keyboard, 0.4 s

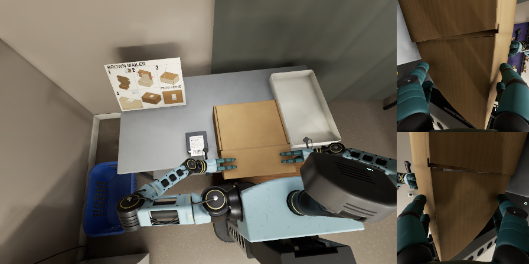R 432 967 228, -83 55 -1, 54 82 17, 112, tips 19 -66 131, 19 63 133, -19 63 132, -19 -68 130. L 111 967 195, 82 55 16, 56 -82 -6, 112, tips 18 67 131, 19 -63 132, -19 -63 132, -19 68 130. Base. Camera 1060, -3 93 37, 100 3 0

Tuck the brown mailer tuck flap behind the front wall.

R> a1 r6 thumb -1 1 0 middle 0 1 0 ring 0 2 0 L> d1 r6 x1 thumb 1 -1 1 ring 0 0 1
